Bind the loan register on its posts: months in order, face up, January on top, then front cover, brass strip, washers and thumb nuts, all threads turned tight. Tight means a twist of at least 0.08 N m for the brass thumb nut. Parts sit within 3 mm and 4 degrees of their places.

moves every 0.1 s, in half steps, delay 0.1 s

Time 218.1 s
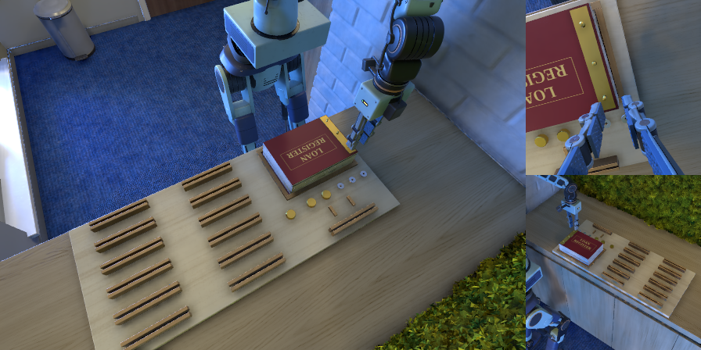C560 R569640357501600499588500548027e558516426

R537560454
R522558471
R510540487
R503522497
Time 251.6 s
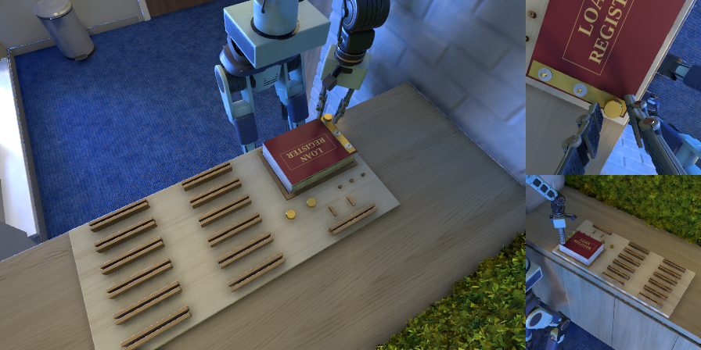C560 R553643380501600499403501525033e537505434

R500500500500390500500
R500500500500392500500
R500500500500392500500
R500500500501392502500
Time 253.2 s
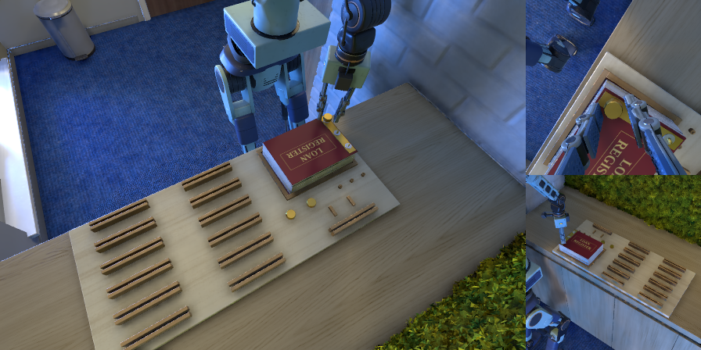C560 R553642380500600499598500478033e526504429

R502500499499478498500
R500500500500494500500
hold
R500500500500500500467
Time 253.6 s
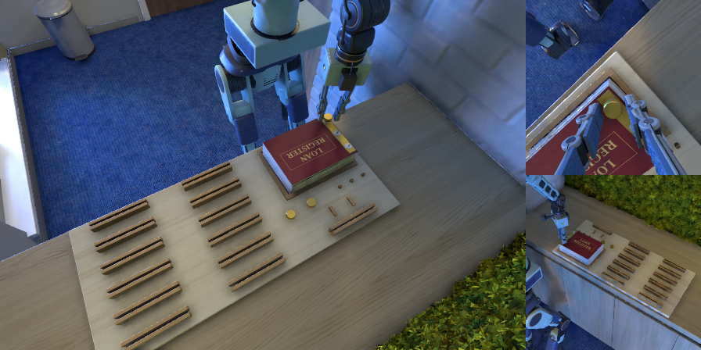C560 R553642380501600499600499502033e526504430

hold
hold
hold
hold
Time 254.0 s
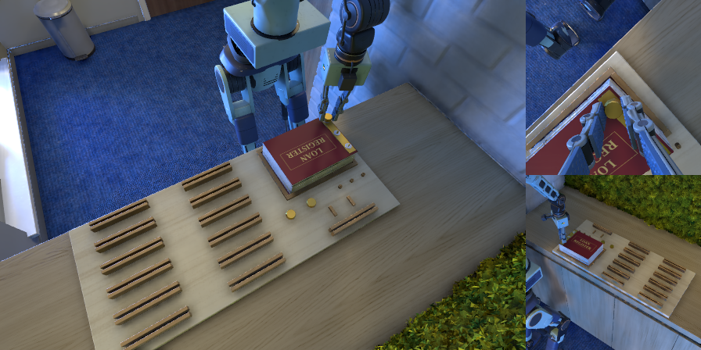C560 R553642380501600499600499502024e526504430

hold
hold
hold
R502500499500546500500
R502500499500592500500
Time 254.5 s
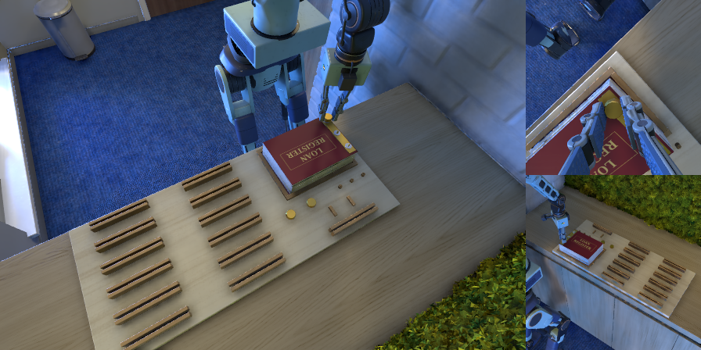C560 R553643380501600499600499502023e526504430

R502500499500606500500
R500500500500610500500
R500500500500608500500
R500500500500608500500
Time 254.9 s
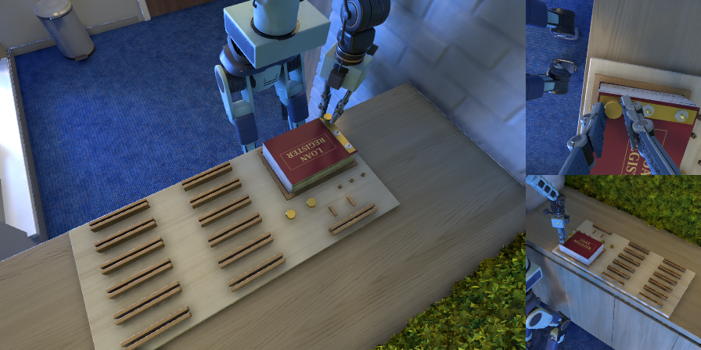C560 R553643380500600499581499441023e528504430

R500500500500610500500
R500500500500610500500
R500500500500610500500
R500500500500612500500
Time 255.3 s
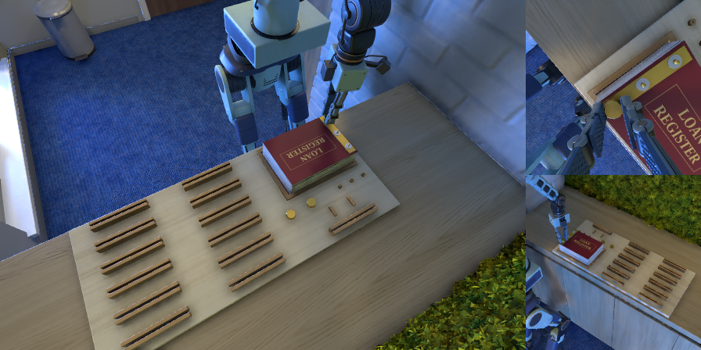C560 R553643380500600499513499401023e530504431

R498500501499608498500
R499500503499608498500
R499500503500610500500
R499500503502608499500
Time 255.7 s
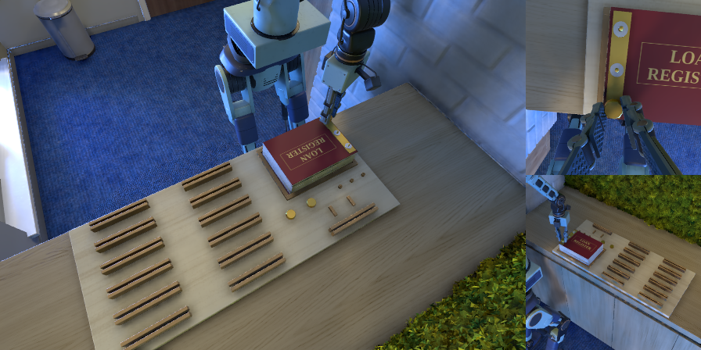C560 R553643380501600499427499432023e532504433

R499500503502608499500e518502507
R501500502500608500500
R501500502500608500500
R501500502501608497500
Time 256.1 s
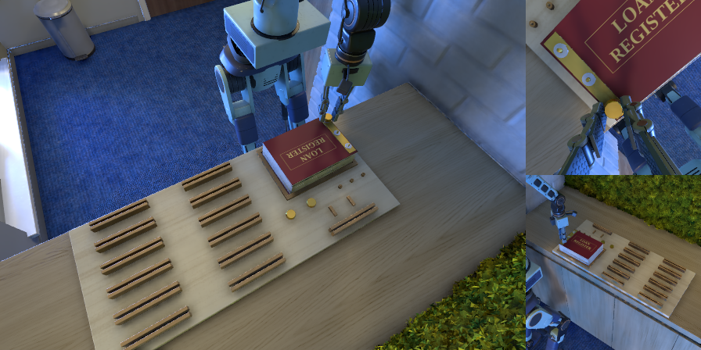C560 R553643380500600499400500496023e536505434

R501500502501610497500
R501500502499610498500
R501500502500610500500
R501500502499608498500
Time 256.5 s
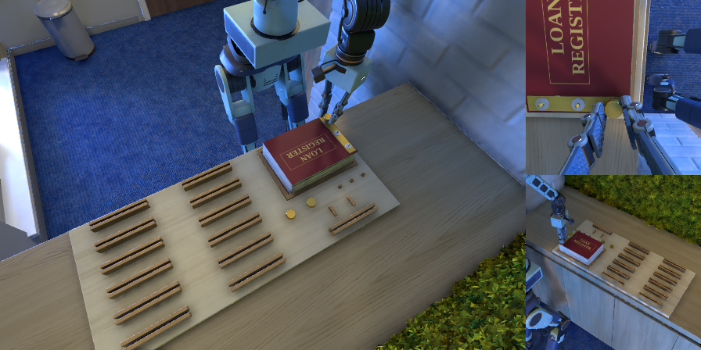C560 R553643380500600499437501578023e539505435

R501500502499606498500
R501500502500610500500
R501500502500608500500e532506513
R501500502500610500500
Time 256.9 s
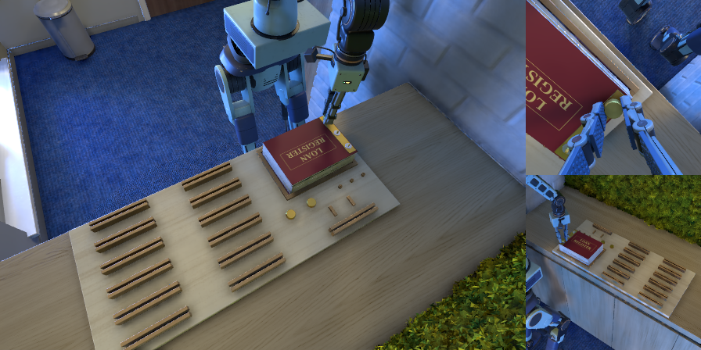C560 R553643380501600499503501600023e543506437

R501500502500610500500
R500500500500610500500
R500500500500610500500
R498502501500606500500e562526523
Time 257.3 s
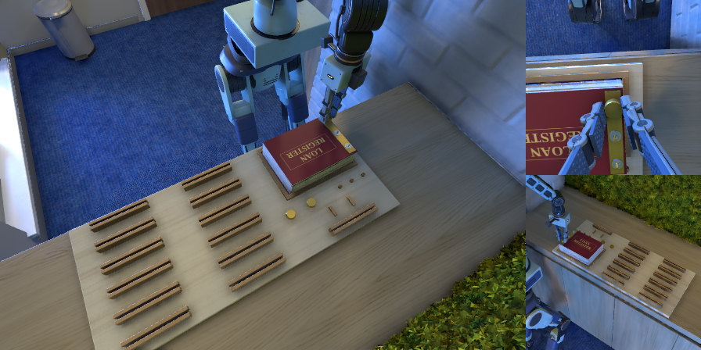C560 R553643380501600499582500557023e550508440

R500502500500580500500e567532525
R500502500501546502510e554528518
R500500500501524502500
R500500500
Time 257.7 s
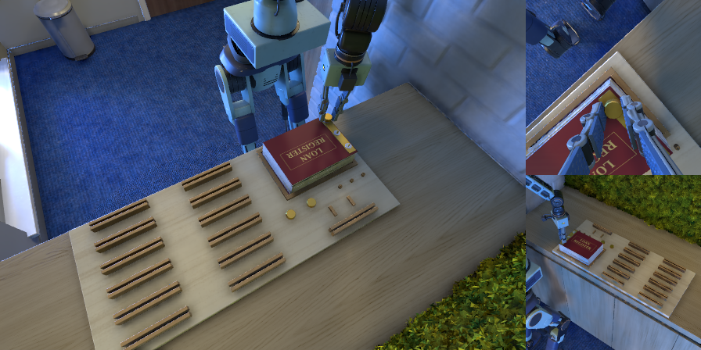C560 R553643380501600499600499501027e562514445

hold
R497500499500492500500e504502500
R500500500500454500500e500500500
R500500500500412500500
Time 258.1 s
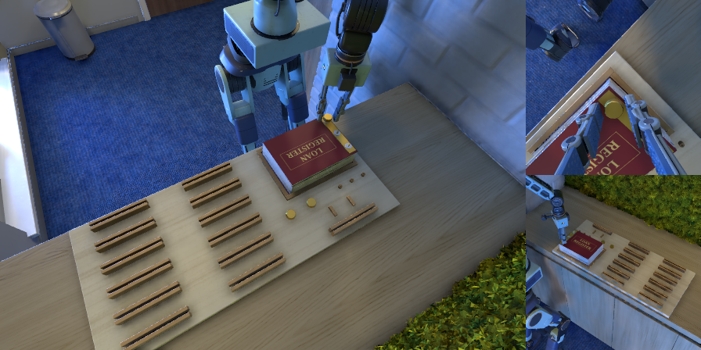C560 R553643380500600499600500500033e564515445

R500500500500394500500
R498500501500392500500
R500500500500392500500
R500500500500392500500
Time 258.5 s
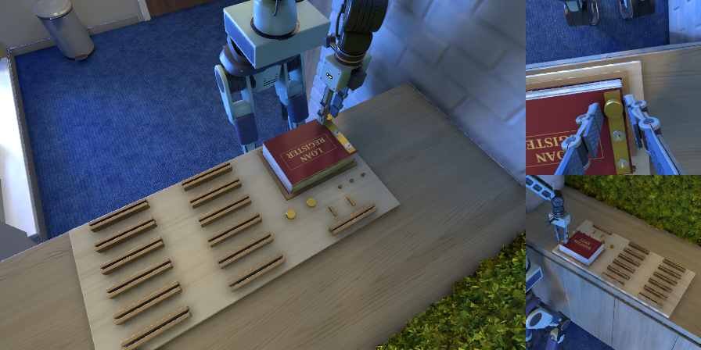C560 R553643380500600499574500567033e556510442

R502500499500394500500
R500500500500394500500
R500498500500392500500
R500498500500392500500
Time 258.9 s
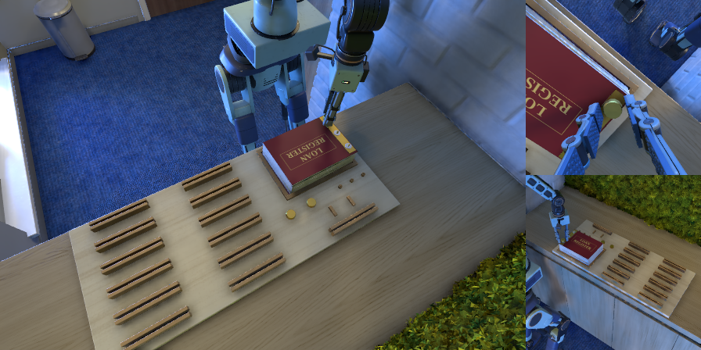C560 R553643380500600499501501600033e547507439

R500500500500392500500
R500500500500392500500
R500500500500392500500
R500500500500394500500
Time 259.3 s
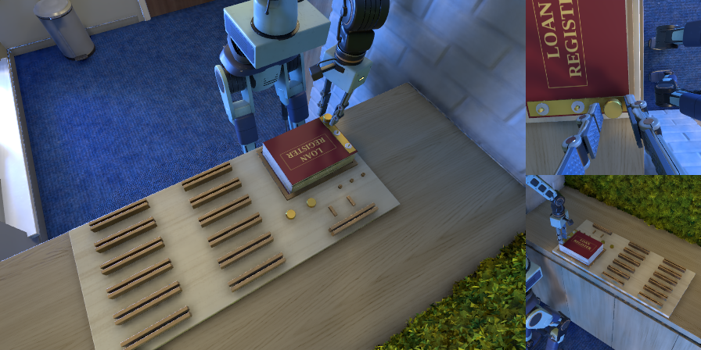C560 R553643380500600499427501569033e541506436

R500500500501390502500
R500500500501390502500
R500500500500392500500
R500500500500392500500
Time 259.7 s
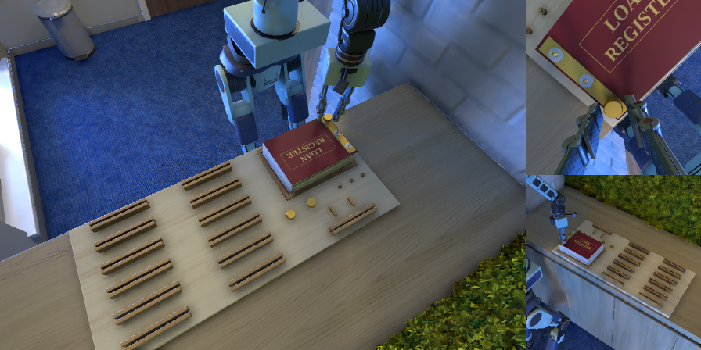C560 R553643380500600499400500494033e537505434

R500500500500394500500
R500500500500390500500
R500500500500390500500
R500500500500392500500
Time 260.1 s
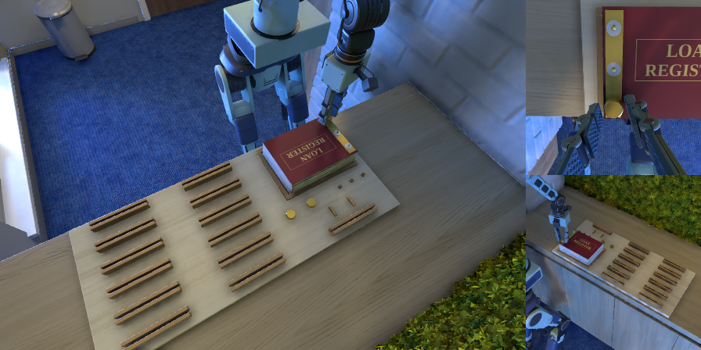C560 R553643380501600499436499423033e533505433

R502500499500394500500
R500500500501392502500
R500500500501392502500
R500500500500390500500
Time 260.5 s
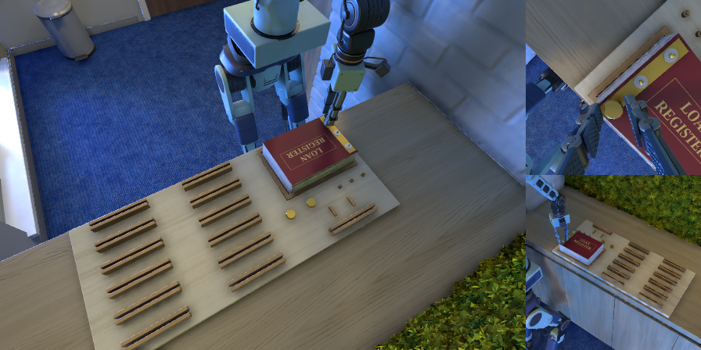C560 R553643380500600499513499401033e531505431

R500500500500392500500e496498500
R500500500500394500500
R503500501500392500500
R500500500500396500500
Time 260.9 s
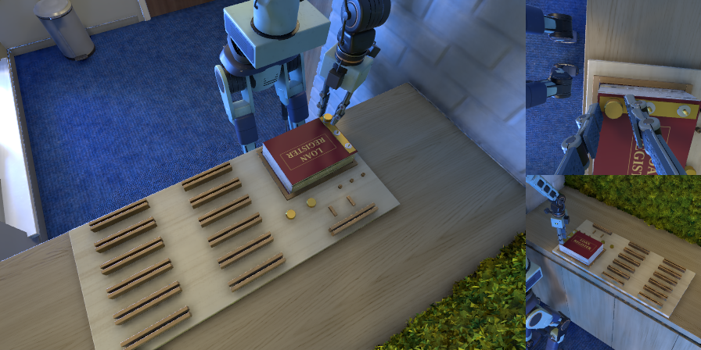C560 R553643380500600499582500443033e529504431

R500500500500422500500
R500500500500450500500
R500500500499478498500
hold
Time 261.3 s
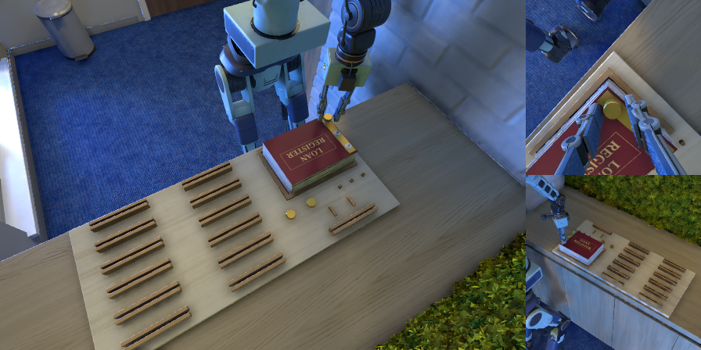C560 R553643380500600499600500495033e528504430

R500500500500500500500
R500500500500500500467
hold
hold
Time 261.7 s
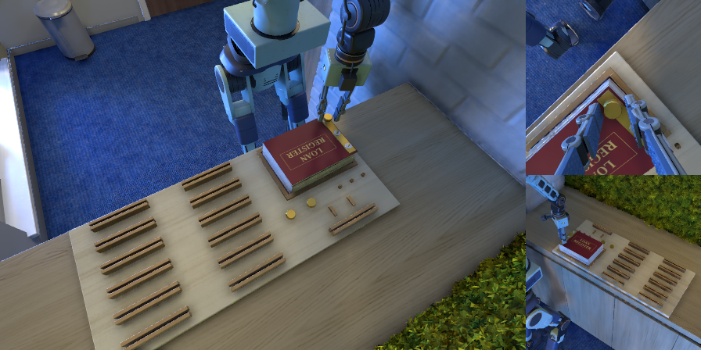C560 R553643380501600499600499502033e527504430

hold
hold
hold
hold
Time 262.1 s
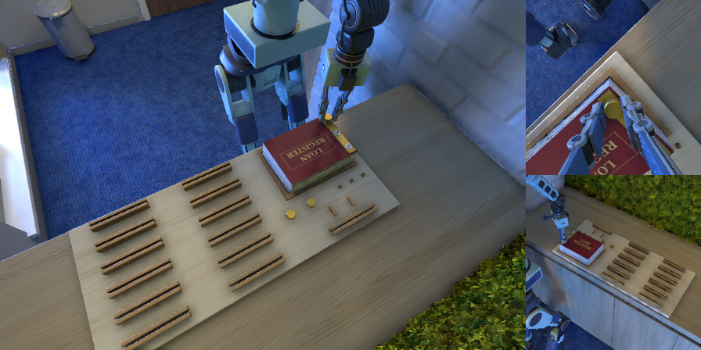C560 R553643380501600499600499502023e527504430

hold
R500500500500546500500
R500500500500592500500
R500500500500610500500
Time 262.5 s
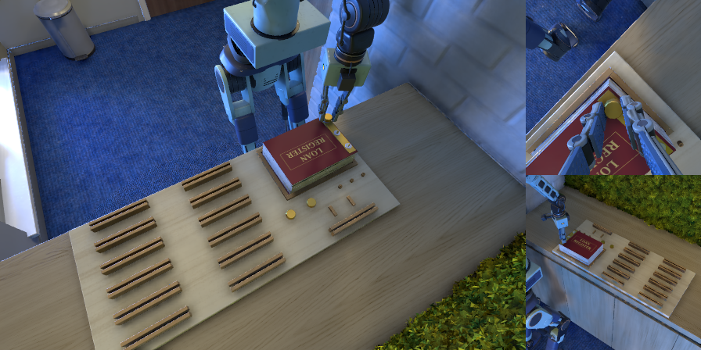C560 R553643380501600499599499489023e527504430

R500500500500608500500
R500500500502608499500
R500500500502610499500
R500500500500610500500
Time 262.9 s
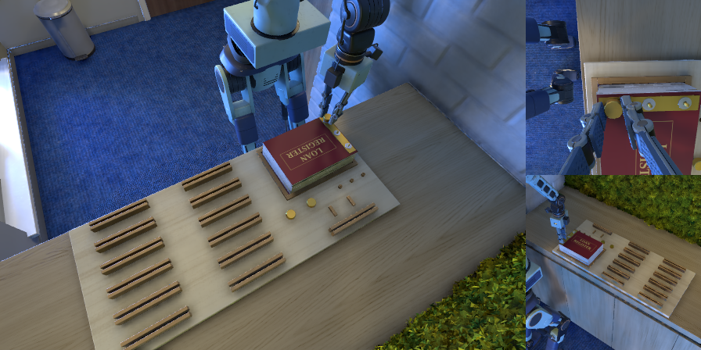C560 R553643380501600499560499420023e530504431

R500500500500608500500
R500500500502608499500
R500500500500608500500
R500500500500608500500e518500507
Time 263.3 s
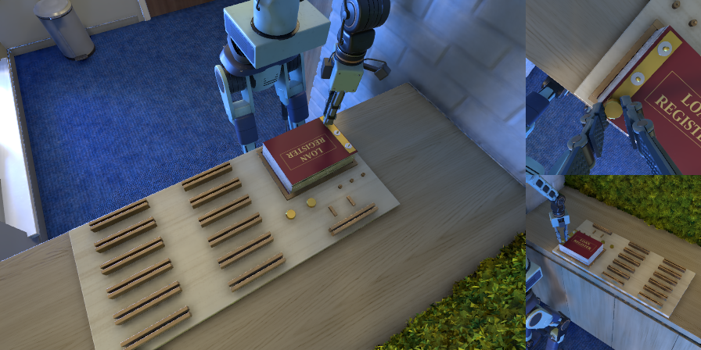C560 R553643380500600499481499402023e532505432

R498500501502610499500
R499500503500610500500
R499500503499610498500
R499500503501608497500
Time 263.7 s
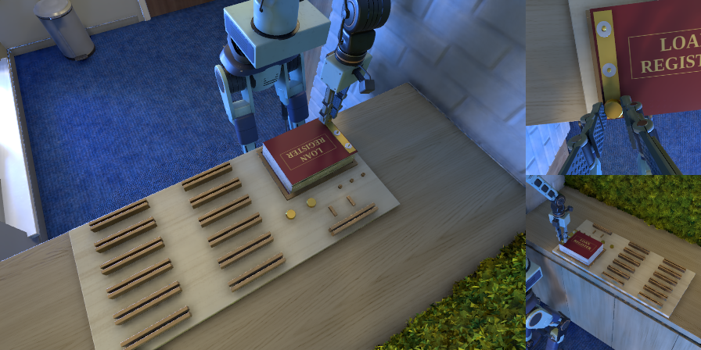C560 R553643380500600499415499448023e535505433

R501500502502610499500
R501500502502610499500
R501500502499608498500
R501500502499608498500e522504510
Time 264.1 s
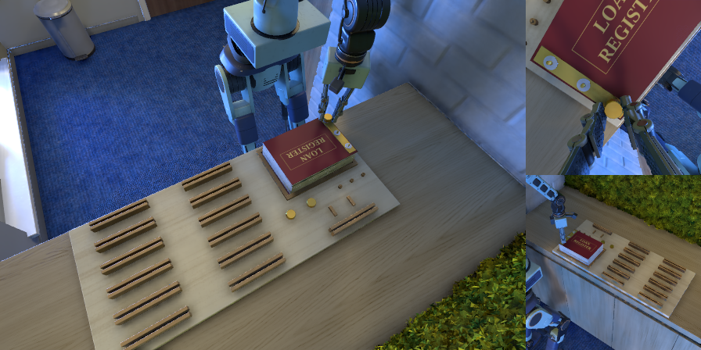C560 R553643380500600499401500517023e538505435

R501500502499608498500
R501500502499608498500
R501500502499608498500
R501500502500608500500
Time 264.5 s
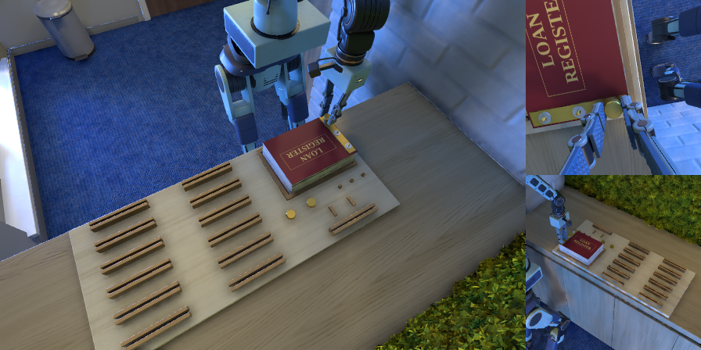C560 R553643380500600499446501584023e543506437

R501500502500610500500
R500500500500608500500
R500500500500608500500
R500500500500608500500e544516520
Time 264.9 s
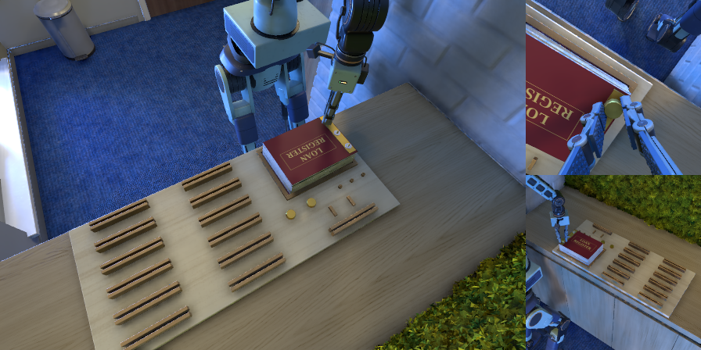C560 R553643380501600500534500594023e549508439

R500500500500608500500
R498500501500608500500
R498500501500602500500
R498500501500578500500
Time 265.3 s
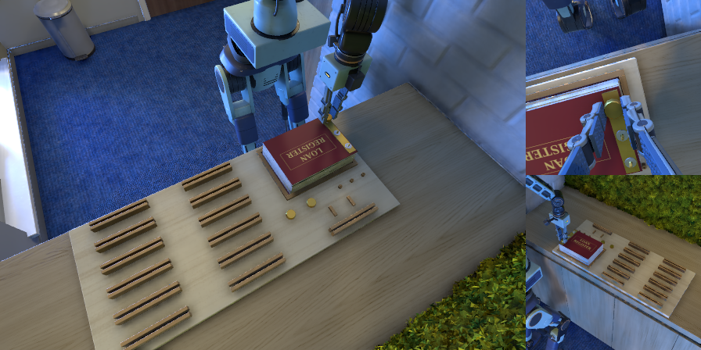C560 R553643380501600499592499539023e559512443

R498500501501548502510e536522513
R498500501501524502500
hold
hold
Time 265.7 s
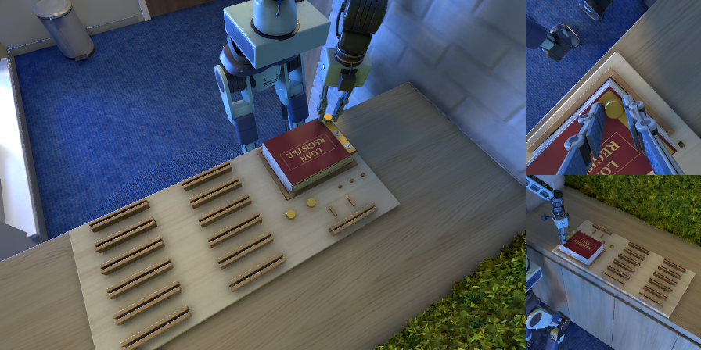C560 R553643380500600499600500498033e566516446

R500502500500490500500
R500500500500452500500
R500500500500414500500
R500500500500394500500
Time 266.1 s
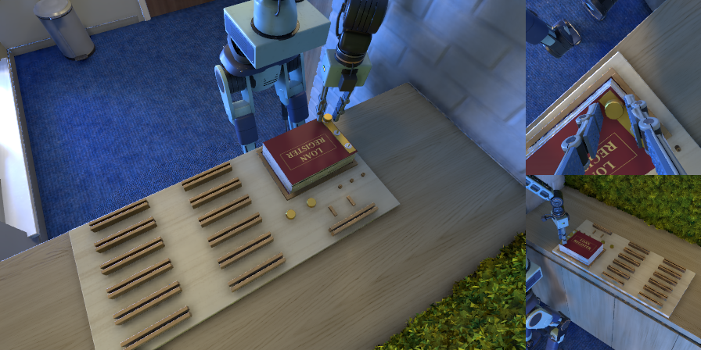C560 R553643380500600499599500512033e564515445

R500500500500390500500
R500498500500394500500
R500498500500392500500
R502500499500392500500
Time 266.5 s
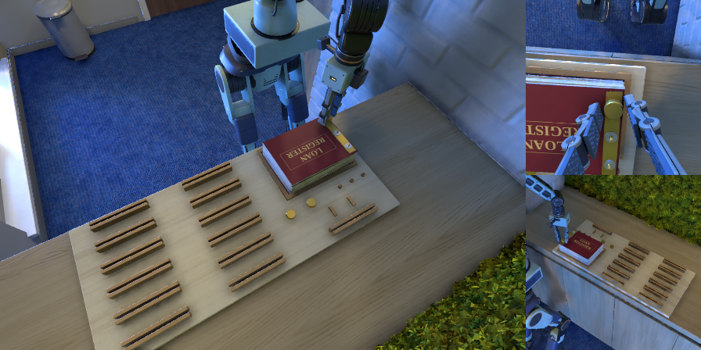C560 R553643380500600499559501581033e553510441

R502500499500392500500
R499500498500392500500
R498500501500392500500
R500500500500392500500
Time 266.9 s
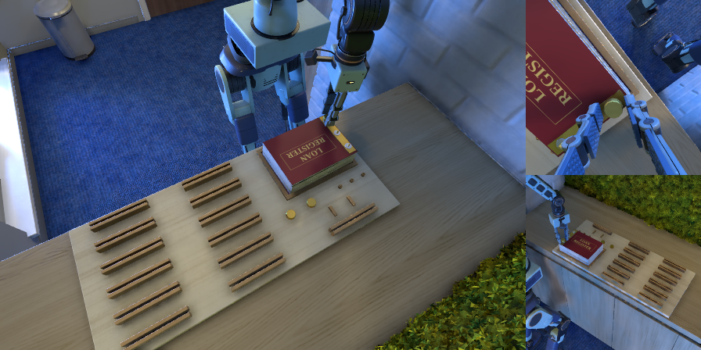C560 R553643380500600499481501598033e545507438

R500500500500390500500
R500500500500392500500
R500500500501392502500
R500500500501390502500
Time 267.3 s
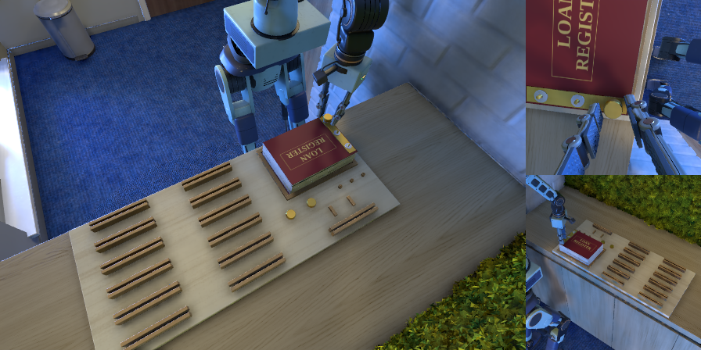C560 R553643380501600499416501554033e540506436

R500500500500392500500
R500498500500392500500e489498494
R501498502500392500500
R503500501500390500500
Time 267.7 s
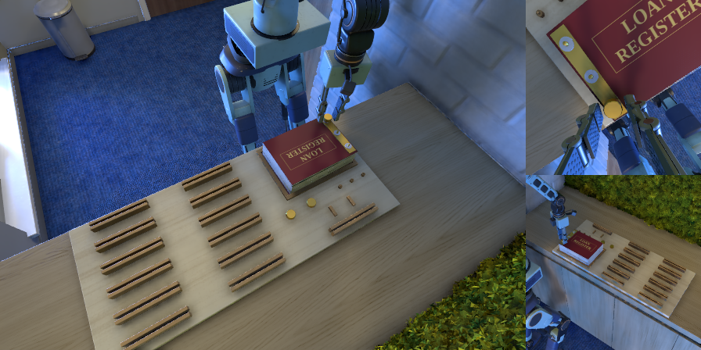C560 R553643380501600499401500485033e536505434

R500502500500392500500
R500500500501392502500
R500500500501392502500
R500500500500392500500
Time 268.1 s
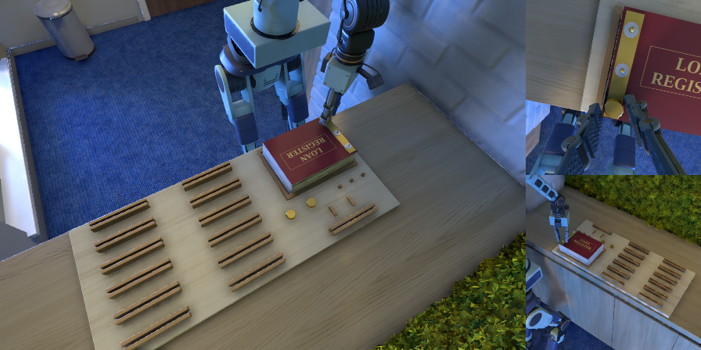C560 R553643380500600499454499411033e533505433

R499500498500390500500
R500500500500390500500
R500500500500392500500
R500500500500394500500
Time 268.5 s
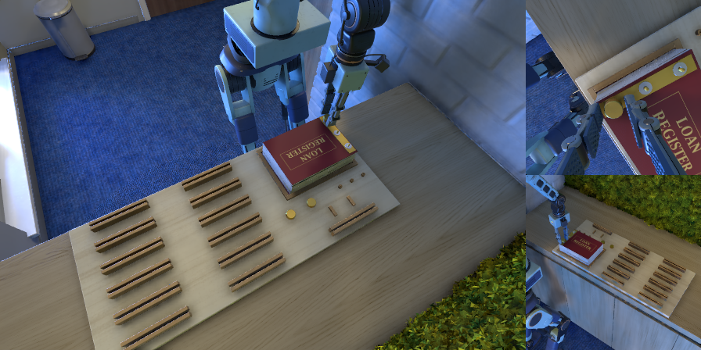C560 R553643380500600499524499403033e531505431

R500500500500392500500
R500500500500392500500
R500500500500396500500e496500500
R500500500500422500500
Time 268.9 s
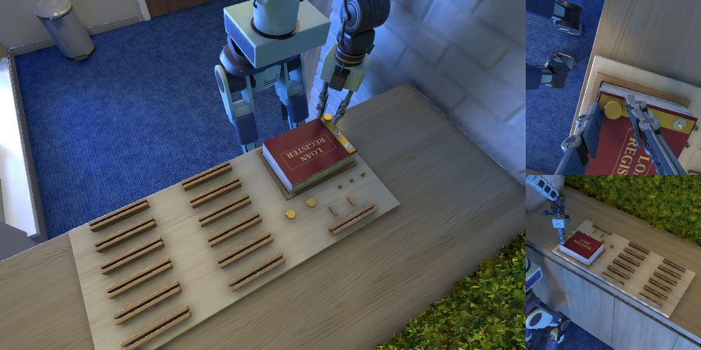C560 R553643380500600499592499461033e528504430

R502500499500450500500
R500498500500478500500
R500500500500492500500
R500500500
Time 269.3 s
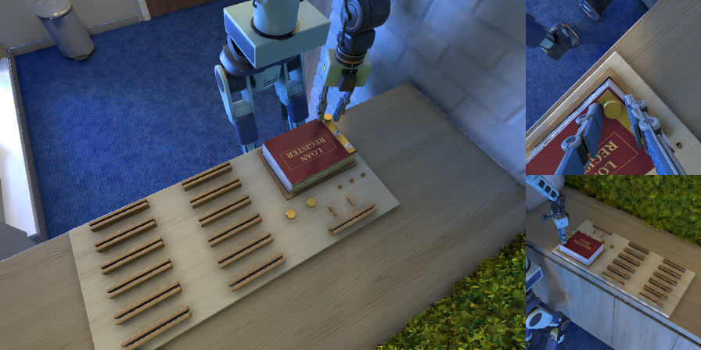C560 R553643380500600499600500501033e528505430

R500500500500500500467
hold
hold
hold
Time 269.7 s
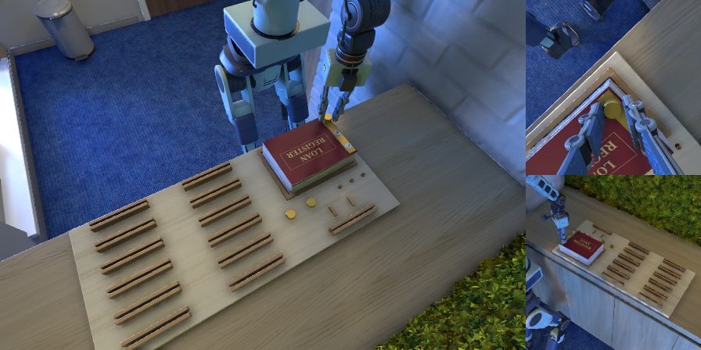C560 R553643380500600499600500502024e528505430

hold
hold
hold
hold
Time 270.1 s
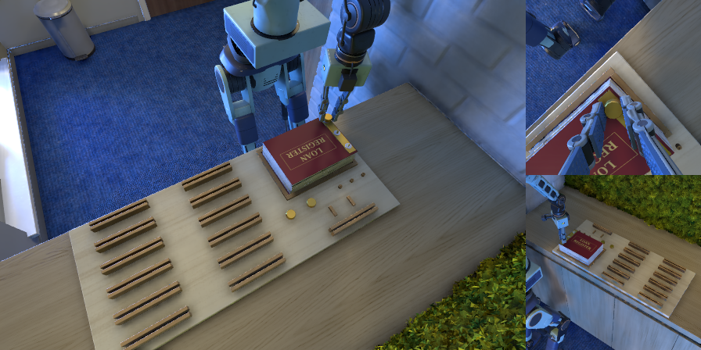C560 R553643380500600499600500502023e528505430

R500500500500546500500
R500500500500592500500
R500500500500610500500
R500500500500608500500
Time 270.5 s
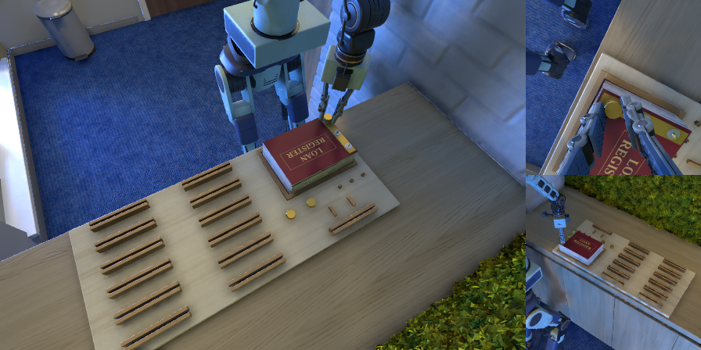C560 R553643380500600499591499459023e528505430

R500500500500610500500
R500500500500608500500
R500500500500610500500
R500500500500608500500
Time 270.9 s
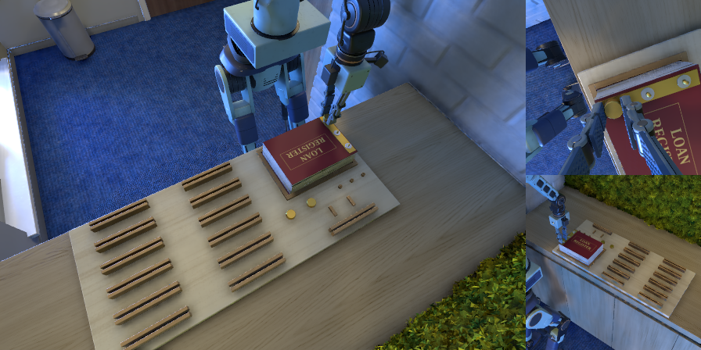C560 R553643380500600499541499409023e531505431

R500500500500608500500
R498500501500610500500
R498500501500608500500
R498500501500610500500e519500509
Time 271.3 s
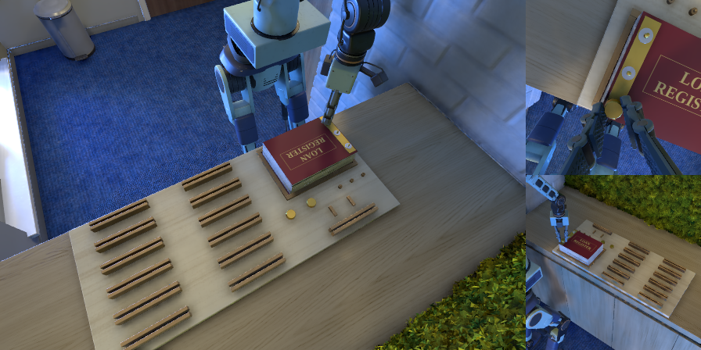C560 R553643380500600499462499408023e533505432

R499500503500610500500
R499500503500608500500
R499500503500608500500
R499500503500608500500
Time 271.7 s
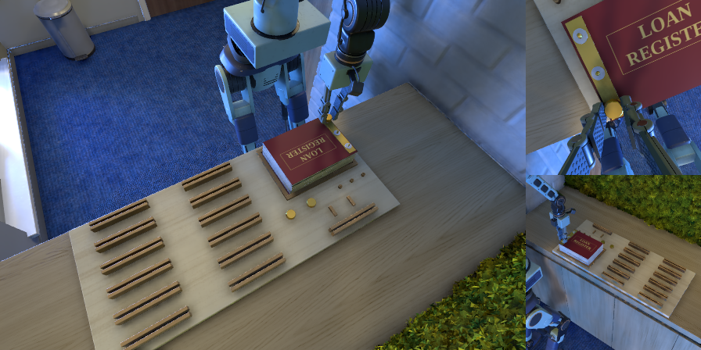C560 R553643380500600499403500476023e537505434

R499500503500608500500
R501500502500610500500
R501500502500608500500
R501500502500610500500
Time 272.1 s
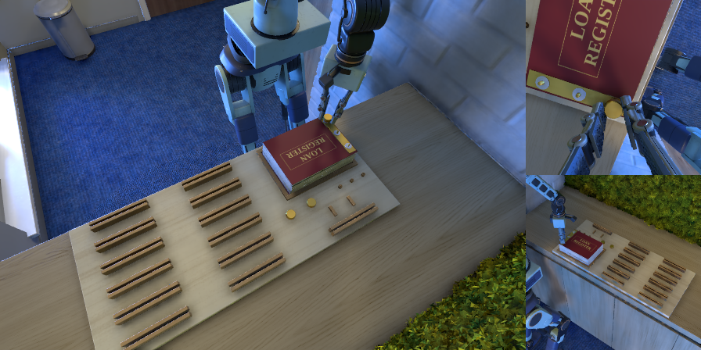C560 R553643380500600499416501555023e540506435

R501500502500608500500e527506512
R501500502500610500500
R501500502500610500500
R500500500500610500500
